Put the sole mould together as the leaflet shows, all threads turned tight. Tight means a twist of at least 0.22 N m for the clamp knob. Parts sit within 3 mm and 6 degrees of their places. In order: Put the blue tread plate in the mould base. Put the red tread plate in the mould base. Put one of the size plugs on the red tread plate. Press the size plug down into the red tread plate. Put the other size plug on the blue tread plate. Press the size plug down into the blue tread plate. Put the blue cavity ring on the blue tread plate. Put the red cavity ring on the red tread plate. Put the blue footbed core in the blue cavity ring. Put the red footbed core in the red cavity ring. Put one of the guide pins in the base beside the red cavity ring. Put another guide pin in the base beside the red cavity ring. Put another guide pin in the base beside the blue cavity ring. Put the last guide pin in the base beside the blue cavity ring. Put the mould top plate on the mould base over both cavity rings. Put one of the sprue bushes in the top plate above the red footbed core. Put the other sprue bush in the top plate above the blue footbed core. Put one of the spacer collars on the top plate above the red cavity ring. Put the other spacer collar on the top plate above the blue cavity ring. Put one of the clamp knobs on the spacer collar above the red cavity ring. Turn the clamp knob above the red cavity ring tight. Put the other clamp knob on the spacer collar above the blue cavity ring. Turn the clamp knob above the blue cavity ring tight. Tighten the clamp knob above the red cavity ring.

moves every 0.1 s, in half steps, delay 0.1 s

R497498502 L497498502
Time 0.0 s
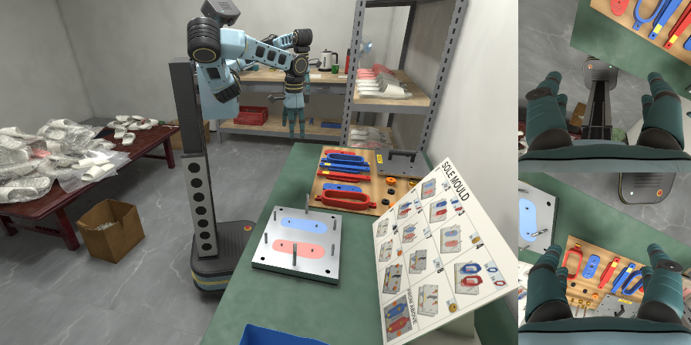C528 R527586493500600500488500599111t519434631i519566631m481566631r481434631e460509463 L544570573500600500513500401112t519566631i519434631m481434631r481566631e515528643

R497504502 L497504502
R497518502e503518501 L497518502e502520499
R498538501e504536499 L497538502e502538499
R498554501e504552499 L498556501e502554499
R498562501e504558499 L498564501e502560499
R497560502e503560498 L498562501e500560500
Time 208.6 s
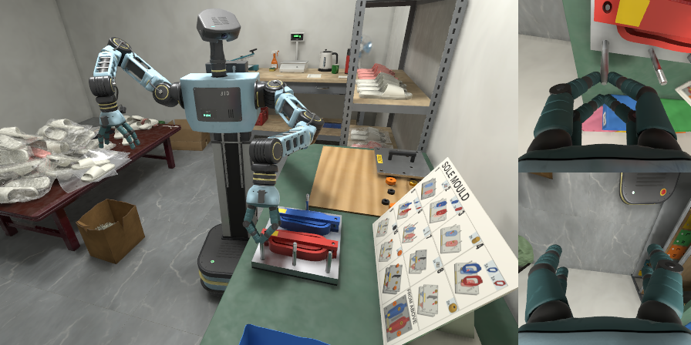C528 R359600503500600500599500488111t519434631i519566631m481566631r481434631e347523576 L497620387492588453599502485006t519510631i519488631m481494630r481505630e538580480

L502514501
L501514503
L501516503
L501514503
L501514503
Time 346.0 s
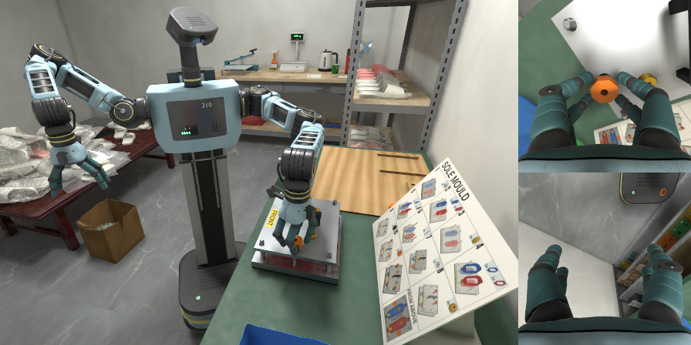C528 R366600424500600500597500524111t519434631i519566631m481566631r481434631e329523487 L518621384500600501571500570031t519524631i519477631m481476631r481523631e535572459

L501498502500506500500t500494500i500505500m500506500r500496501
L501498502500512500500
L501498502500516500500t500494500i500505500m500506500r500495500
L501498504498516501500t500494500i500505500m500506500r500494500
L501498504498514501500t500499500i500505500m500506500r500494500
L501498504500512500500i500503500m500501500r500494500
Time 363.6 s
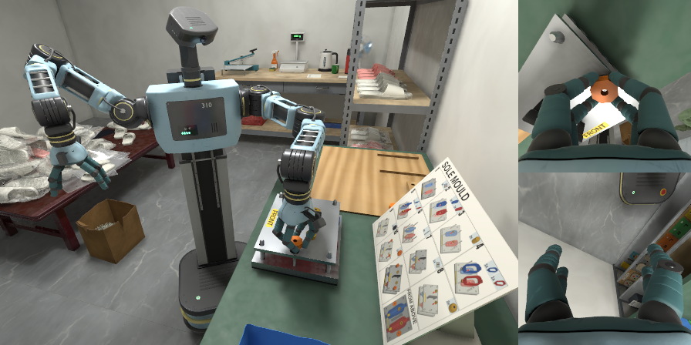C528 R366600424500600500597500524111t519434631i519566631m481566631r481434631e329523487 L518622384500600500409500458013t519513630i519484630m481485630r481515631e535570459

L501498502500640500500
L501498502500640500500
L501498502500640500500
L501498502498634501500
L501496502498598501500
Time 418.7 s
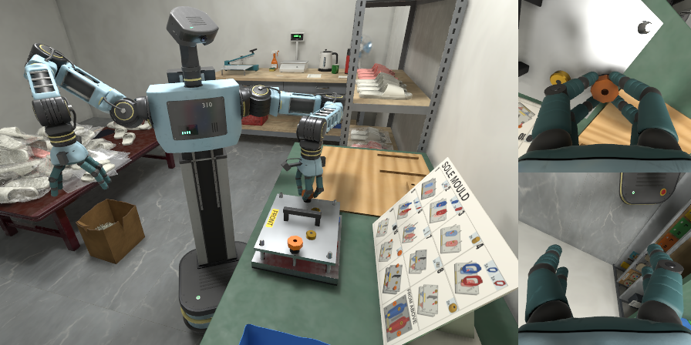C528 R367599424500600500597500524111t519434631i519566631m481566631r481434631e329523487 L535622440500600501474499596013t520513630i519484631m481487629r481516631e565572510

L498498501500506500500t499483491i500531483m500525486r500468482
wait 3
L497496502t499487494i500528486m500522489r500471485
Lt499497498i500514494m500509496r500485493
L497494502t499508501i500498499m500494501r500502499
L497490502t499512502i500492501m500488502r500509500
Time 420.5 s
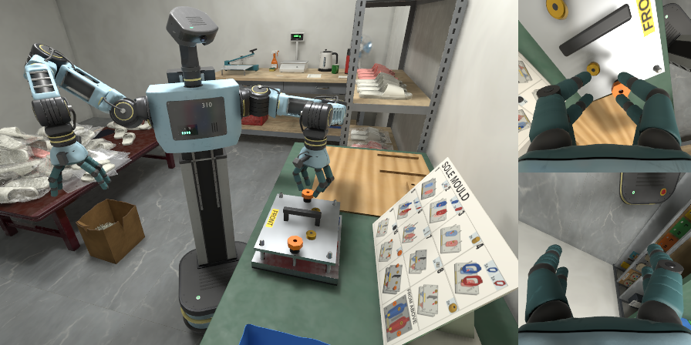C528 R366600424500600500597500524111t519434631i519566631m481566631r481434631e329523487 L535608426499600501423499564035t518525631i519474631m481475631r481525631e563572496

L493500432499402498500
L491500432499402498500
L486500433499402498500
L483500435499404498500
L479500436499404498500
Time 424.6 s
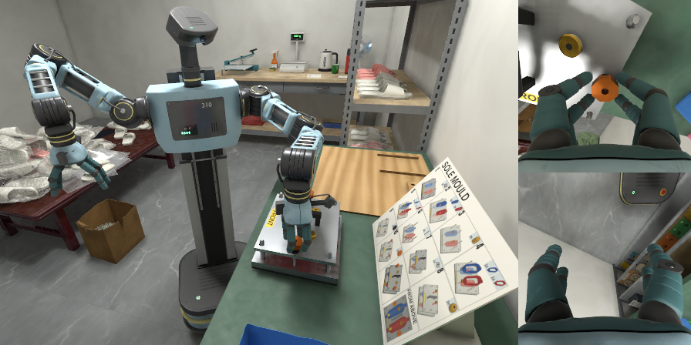C528 R366600424500600500597500524111t519434631i519566631m481566631r481434631e329523487 L518621384500600500509500400031t518523631i519476631m481477631r481523631e533577459

Lt500495500i500505500m500506500r500495500
L500500503t500495500i500505500r500495500
Lt500500499i500505500m500501500r500498500
Lt500499500i500501500m500502500
Lt500491496i500512495m500514494r500488495
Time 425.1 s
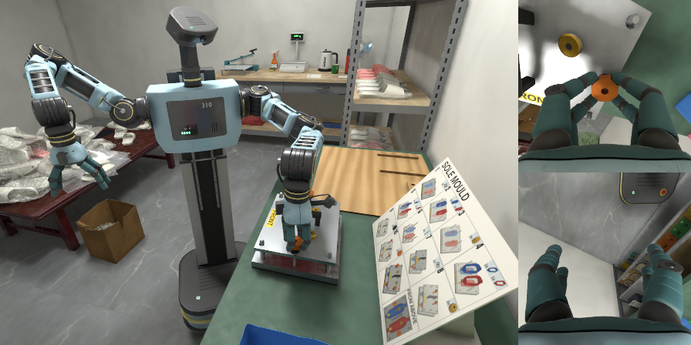C528 R366600424500600500597500524111t519434631i519566631m481566631r481434631e329523487 L518621384500600500509500400019t519518631i519483632m481483632r481518631e533577459

Lt500484494i500521491m500523490r500478491
L501500502500508500500t500483493i500522489m500523488r500477489
L501498502500520500500i500521490m500523489r500478490
L501498502500532500500i500522490r500478490
L500498503498540501500t499485493i500524488m500524488r500476488
L501498502498544501500t499483492i500527486m500526486r500473486
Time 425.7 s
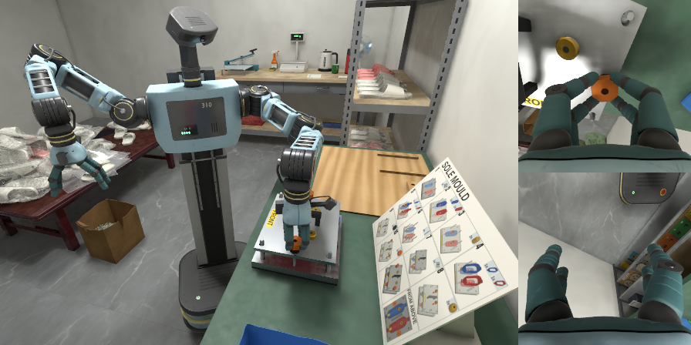C528 R366600424500600500597500524111t519434631i519566631m481566631r481434631e329523487 L518621384500600501498501400013t520514630i519485631m481487630r481515630e533577458

L501498502498546501500t499482491i500530483m500528484r500470484
L501498502500542500500
L501500502500500500500t498483492r500470483
hold
hold
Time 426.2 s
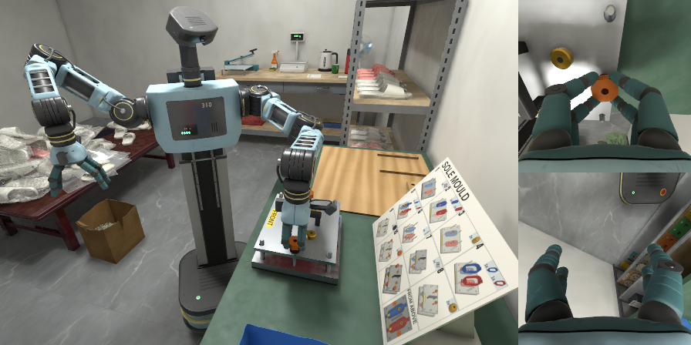C528 R366600424500600500597500524111t519434631i519566631m481566631r481434631e329523487 L518621384500600500479500402012t520513630i519485631m481487630r481515630e533576458

hold
hold
hold
L500498503500506500500
L500498503500512500500
L500498503500516500500i501529483m501528484r501471484
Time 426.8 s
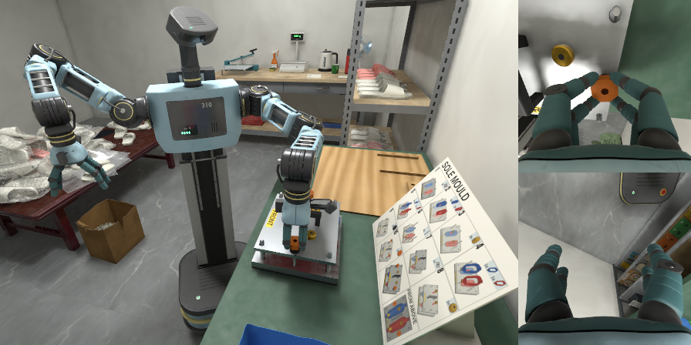C528 R366600424500600500597500524111t519434631i519566631m481566631r481434631e329523487 L518621384500600500483500401012t520514630i519485630m481487630r481515630e533576458

L500498503498518501500
hold
Li501530483m501528484r501471484
hold
hold
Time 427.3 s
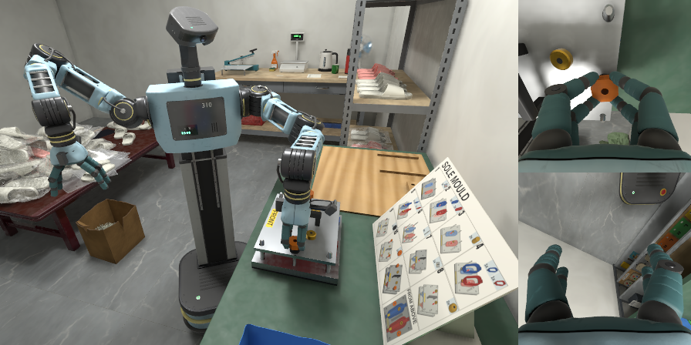C528 R366600424500600500597500524111t519434631i519566631m481566631r481434631e329523487 L518621384499600500475500403013t520513630i519485630m481487630r481515630e534576459

L501498502500508500500
L501498502500514500500
L501498502500518500500
L501498502500520500500i501530483m501528484r501471484
Li501530482m501528484r501471483
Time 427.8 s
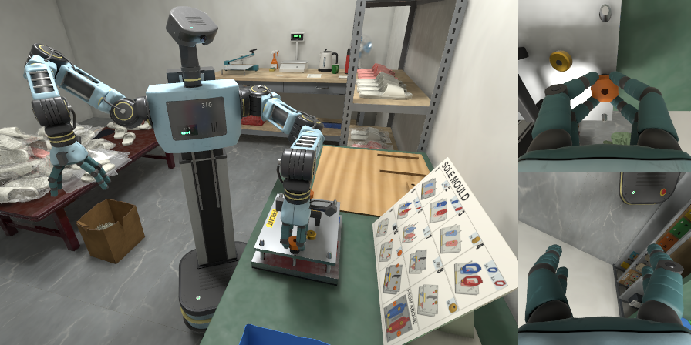C528 R366600424500600500597500524111t519434631i519566631m481566631r481434631e329523487 L518621384500600500470500405013t520513630i519485630m481487630r481515630e534576459

Li501531482m501528484r501471483
Li501531482m501528484r501471483
Li501531482m501528484r501471483
Li502531482m502528484r502471483
Li502531482m502528484r502471483
L500498503498506501500i502531482m502528484r502471483
L500498503498512501500i502531482m502528484r502471483
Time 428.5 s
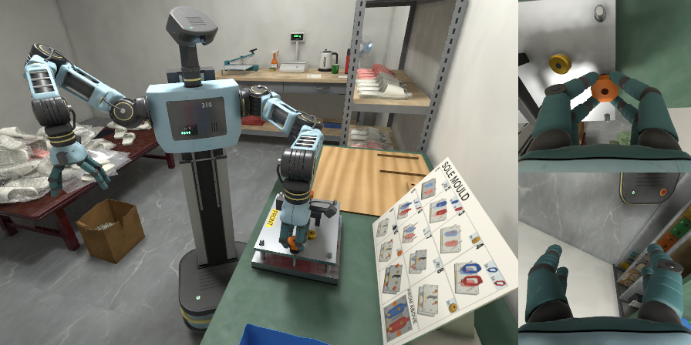C528 R366600424500600500597500524111t519434631i519566631m481566631r481434631e329523487 L518621384500600501465501406012t520513630i519485630m481487630r481515630e533576458

L500498503500516500500i502530482m502528484r502471483
L501498502500520500500i502530482m502528484r502470483
L501498502500518500500i502531482m502527484r502470483
Lt497484493i502531482m502527485r502470483
Li502532482m502527485r502470483
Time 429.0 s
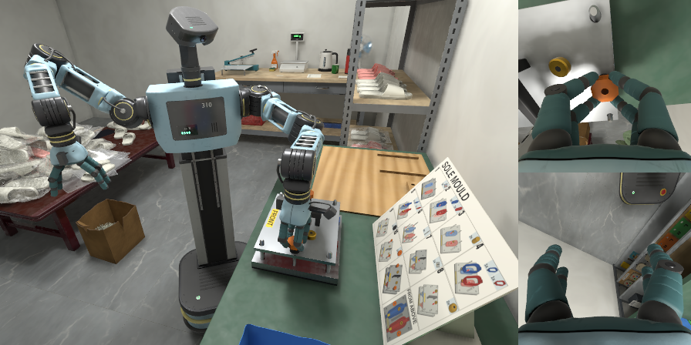C528 R366600424500600500597500524111t519434631i519566631m481566631r481434631e329523487 L518621384500600501457500410012t520513630i519484630m481488630r481515630e534576458

Li502532482m502527485r502470483
Li502532482m502527485r502470483
Li502532482m502527485r502470483
Lt499488495i502525487m502521489r502476488
Lt499496499i501509497m501507497r501492497
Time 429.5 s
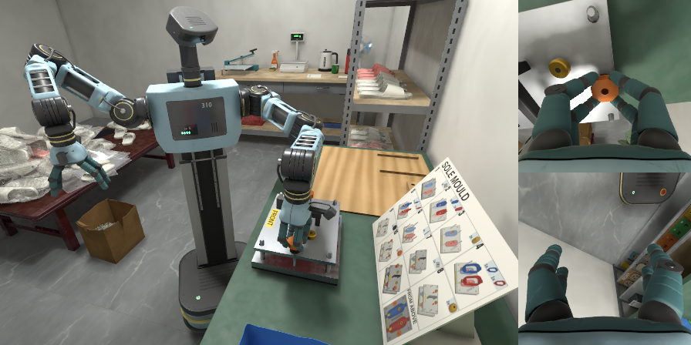C528 R366600424500600500597500524111t519434631i519566631m481566631r481434631e329523487 L518621384500600501456500410013t520513630i519484630m481488630r481515630e534576458

L501496502t500501500i500499500m500499500r500501500
Lt500503500i500497500m500497500r500503500
L501492502t499505500i500496500m500495500r500505500
L502478503t499510501i500492500m500489500r500509500
L501458504t498511501i500491500m500488500r500507500
L503428510t499508501i500495500m500489500r500504500
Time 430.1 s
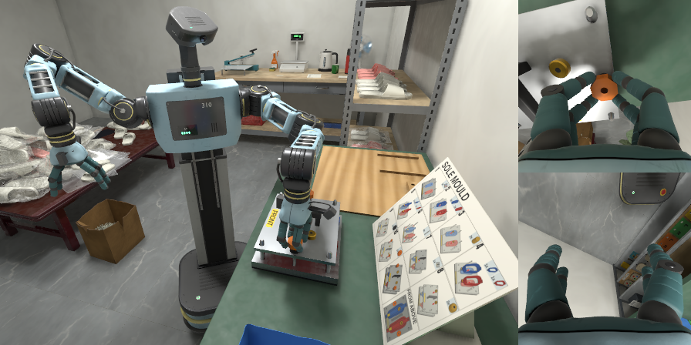C528 R366600424500600500597500524111t519434631i519566631m481566631r481434631e329523487 L518621384500600500455500411021t520517630i519480631m481483631r481519631e534575458

L503404518t499502500i500499500m500496500
L507388532m500501500
L509388548e537444522
Re501494494 L513408563500500500500e551444537
L515434569e558448549
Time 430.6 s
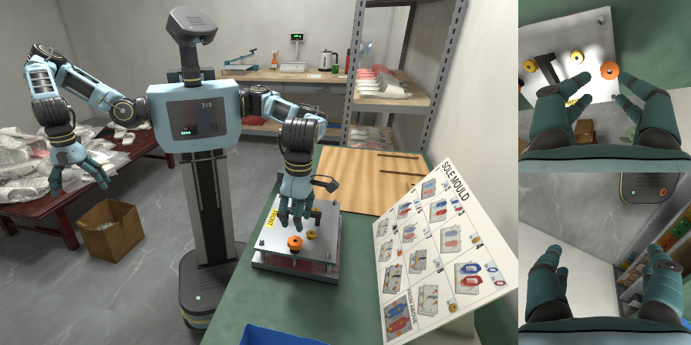C528 R366600424500600500597500524111t519434631i519566631m481566631r481434631e329522487 L519603388500600500454500411035t519525631i519474631m481474631r481525631e537568460

L515464562e550462545
L510484550e534480532
L506494531e519486518
Le508494507
hold
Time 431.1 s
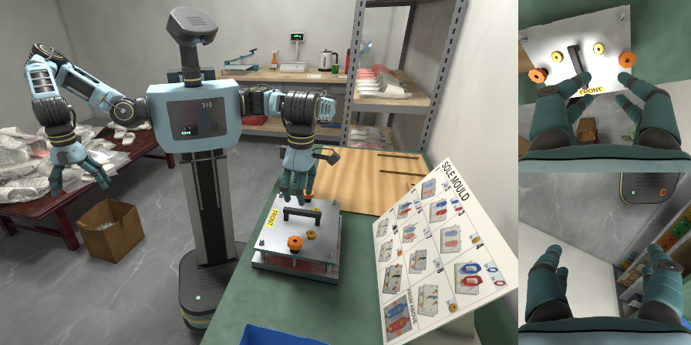C528 R366599424500600500597500524111t519434631i519566631m481566631r481434631e329522487 L521595398500600499454499411034t519525631i519474631m481475631r481525631e546561468

hold
hold
hold
hold
hold
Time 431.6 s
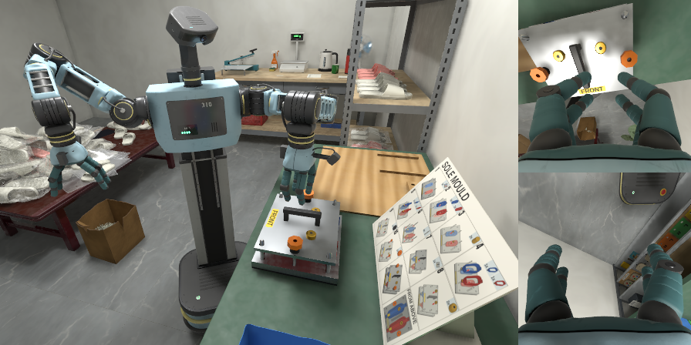C528 R366600424500600500597500524111t519434631i519566631m481566631r481434631e329522487 L521595399500600500454500411034t519525631i519475631m481475631r481525631e546560468

hold
hold
hold
hold
hold
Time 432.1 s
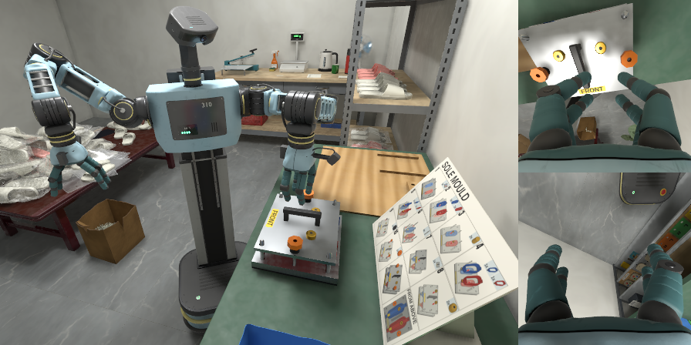C528 R366600424500600500597500524111t519434631i519566631m481566631r481434631e329522487 L521595399500600500454500411034t519525631i519475631m481475631r481525631e546560468

done
